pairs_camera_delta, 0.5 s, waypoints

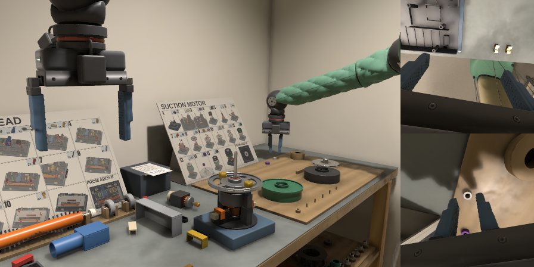R 316 70 1462, -1 98 18, 97 5 -23, 28. L -164 4 498, -1 98 18, 79 -11 61, 110. Base. Camera 1204, 1 -98 -18

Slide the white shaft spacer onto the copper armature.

R: position x=+0 y=+25 z=+4 rotation rx=+0.1 ry=+0.0 rz=+0.4 | L: position x=+0 y=+0 z=+0 rotation rx=+0.1 ry=+0.0 rz=-0.1 | base forward=+0 left=+0 turn_left=+0.0
